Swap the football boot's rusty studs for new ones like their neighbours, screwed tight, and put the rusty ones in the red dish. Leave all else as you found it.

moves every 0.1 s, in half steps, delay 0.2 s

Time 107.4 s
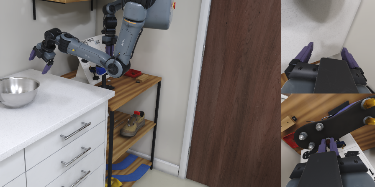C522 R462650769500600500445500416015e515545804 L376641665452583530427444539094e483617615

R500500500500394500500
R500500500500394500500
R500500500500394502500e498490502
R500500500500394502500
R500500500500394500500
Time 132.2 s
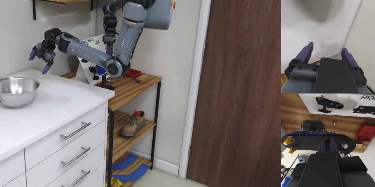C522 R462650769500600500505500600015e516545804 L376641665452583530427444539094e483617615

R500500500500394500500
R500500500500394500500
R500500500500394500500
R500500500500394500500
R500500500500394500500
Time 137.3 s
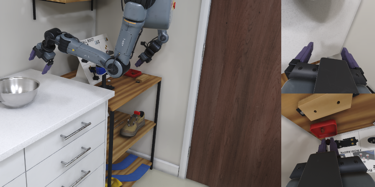C522 R508678816449577539438499421015e529552803 L376641665452583530427444539094e483617615

R500500500
R498504504500500498500
R487512519504500494500
R473520536505500492500
R459528547498496496500e502508498
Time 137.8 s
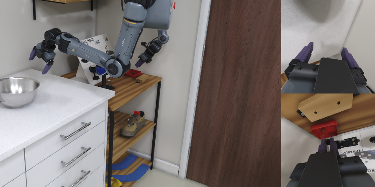C522 R507679819451577541438502422015e529552803 L376641665452583530427444539094e483617615

R452532557494494502500e502516496
R460532555494498500500e494524496
R463532543e486526495
R476534526500504498500
R489532513
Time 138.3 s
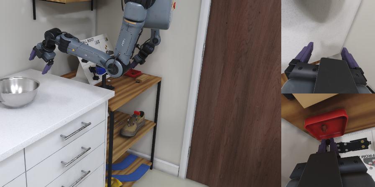C522 R496688832451579537440500420015e527558802 L376641665452583530427444539094e483617615

R498530506
R500528502500500500512
hold
hold
R500500500
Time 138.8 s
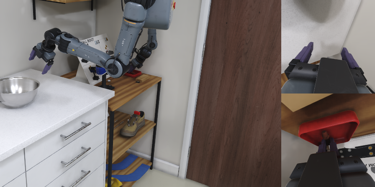C522 R494695834451579538439500421015e524565800 L376641665452583530427444539094e483617615

hold
hold
hold
hold
R502476498500500500510
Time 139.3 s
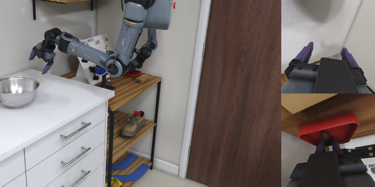C522 R494695834451579538439500421027e524565800 L376641665452583530427444539094e483617615

R500454494498496498500
R487446481496476494500
R469452462493456489500
R459470451491442489500
R457488451491434491500
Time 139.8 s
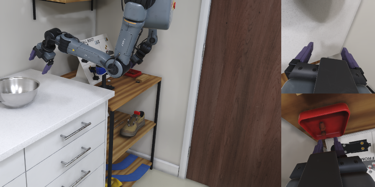C522 R491685829450582528453501412037e529553803 L376641665452583530427444539094e483617615

R459498453492430495500
R463500453494428500500
R465500453494430504500
R465502453493430508500
R463502451493430510500
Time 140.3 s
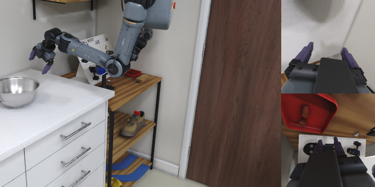C522 R481683816447584488517496401037e527551803 L376641665452583530427444539094e483617615

R466500449493432512500
R466500447493434516500
R466502443491436517500e449536490
R460504437487438517500
R457508433483442515500
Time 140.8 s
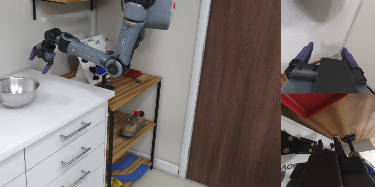C522 R472684801457576450573497432037e518559802 L376641665452583530427444539094e483617615

R461514433481450513500
R466518439483460513500
R479524458489476507500
R490530475496490502500
R497522490
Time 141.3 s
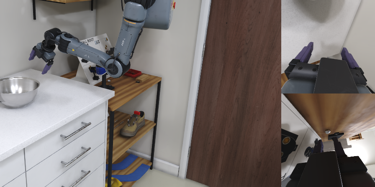C522 R462688785476562426595499468037e504575794 L376641665452583530427444539094e483617615

hold
hold
hold
R497508490498502502500
R495518482498504502500
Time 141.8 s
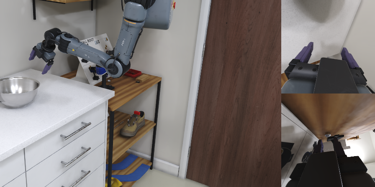C522 R462690784476562425595499469037e503579791 L376641665452583530427444539094e483617615

R495520480500504502500
R495516486
R495514488
R495514488
R497510492
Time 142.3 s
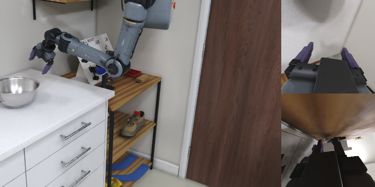C522 R460695779474561425595501467037e504583789 L376641665452583530427444539094e483617615

hold
hold
R500500500500500500463
R500500500
hold
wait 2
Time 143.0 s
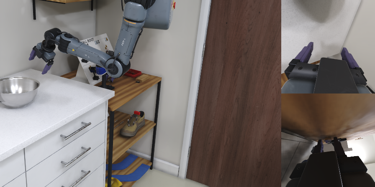C522 R460696778474561425595501467037e503584788 L376641665452583530427444539094e483617615

hold
hold
hold
R504480504498504496500
R515462511497510490500
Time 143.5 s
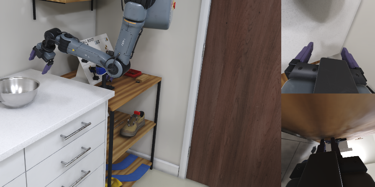C522 R460696778474561425595501467021e503584788 L376641665452583530427444539094e483617615

R542462533492524477500
R567474543486536473500
R584488536493538489500
R586500526503534510500
R571510511511526517500
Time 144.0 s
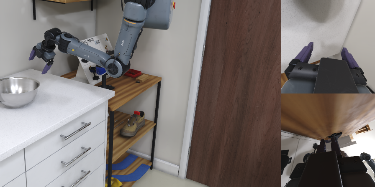C522 R473689786465561429583484446021e515574796 L376641665452583530427444539094e483617615

R552518496515516515500
R529522490511506513500
R513522493505500508500
R506522496
R502522500500498500513
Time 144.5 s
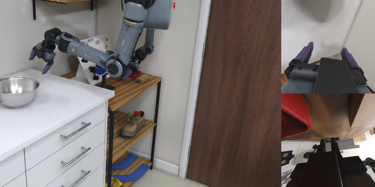C522 R486693786449561440576500435021e527578794 L376641665452583530427444539094e483617615

R500514500
R500504498500500500500
R500500500
hold
hold
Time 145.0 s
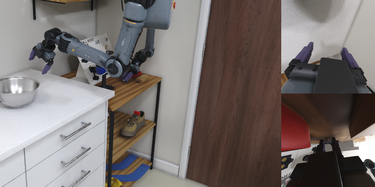C522 R486696786449561439577500436034e527582791 L376641665452583530427444539094e483617615

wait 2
R506476502
R514456503502506496497
R534464494507526486500
R556486476510544477500
R550500474510556475500
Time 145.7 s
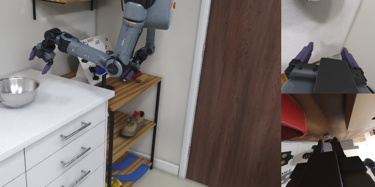C522 R488690787448564443573499432034e528570798 L376641665452583530427444539094e483617615

R525502486510562479500
R504502500507564484500
R493502508507564490500
R489502511508566497500
R485500511508566501500
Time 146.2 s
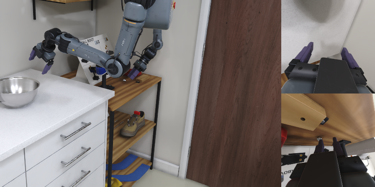C522 R496690783440578481525495403031e533561800 L376641665452583530427444539094e483617615

R485500511508564507500
R485500513507558513500
R489500509505546512500e497540484
R491498507503532510500
R494498506502516506500
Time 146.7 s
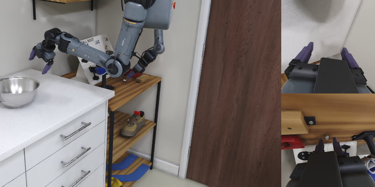C522 R493690786437575522468500405031e534569797 L376641665452583530427444539094e483617615

hold
hold
hold
R490512501502502502500
R482522505502504502500
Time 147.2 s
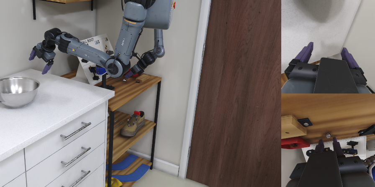C522 R492690787437572529458500409031e534571796 L376641665452583530427444539094e483617615

R480524505500504500500
R485520507
R490518505
R490516505
R494510504
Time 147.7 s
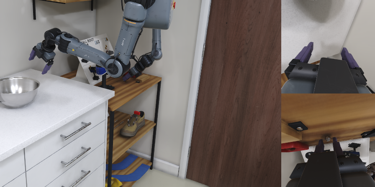C522 R488695788438572531455500410031e533576794 L376641665452583530427444539094e483617615

hold
hold
R500502500500500500468
hold
hold
hold
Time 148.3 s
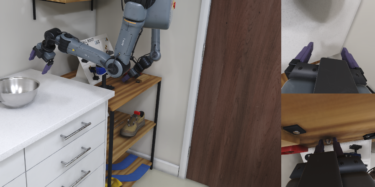C522 R487697789437572531455500410031e532577793 L376641665452583530427444539094e483617615

hold
hold
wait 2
R506484496
R515466493
R521462491
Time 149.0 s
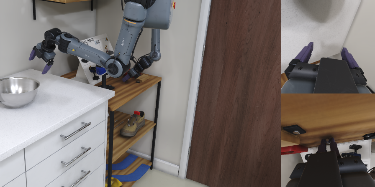C522 R487696789438572531455500410017e533576794 L376641665452583530427444539094e483617615

R521470489
R513482493
hold
R500500500
hold
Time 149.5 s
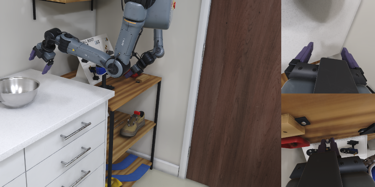C522 R491689787438572531455500410017e534571796 L376641665452583530427444539094e483617615

hold
hold
R507482486483516509500
R516462473465532518500
R525440462450546524500
R527424454436558529500
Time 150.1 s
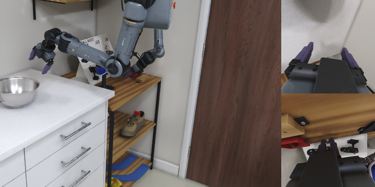C522 R492686784437572530448490415017e535569797 L376641665452583530427444539094e483617615

R522414451427564533500
R511408455425568533500
R497404460424568529500
R484402467424566529500
R470408476424568527500
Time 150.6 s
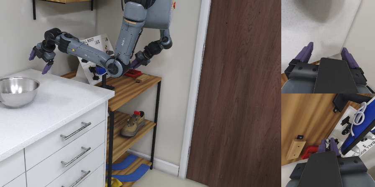C522 R498664772433571522426436480017e538554801 L376641665452583530427444539094e483617615

R455418483424568525500
R436436491422568522500
R424456499422566520500
R417478504423564517500
R415496506425560513500
